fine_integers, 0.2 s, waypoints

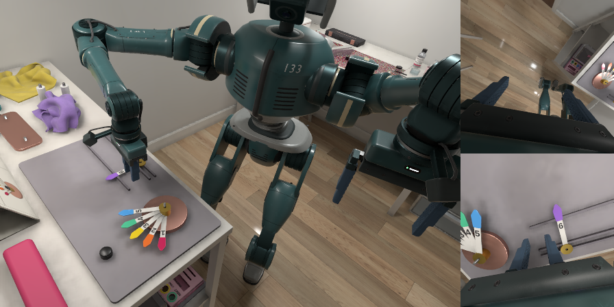R 386 -244 59, 1 1 -100, -43 -90 -1, 30. L 454 305 322, 0 0 -100, 0 -100 0, 110. Base. Camera 840 193 664, -72 -26 -65, -43 90 12
38611,-24381,5941,-30554,6850,-102,3025,45381,30542,32197,31401,18,-24,11000,0,0,0

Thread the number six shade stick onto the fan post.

35538,-28651,5126,-30861,5351,-24,3025,45380,30542,32199,31410,18,-18,11000,-64,-36,-7
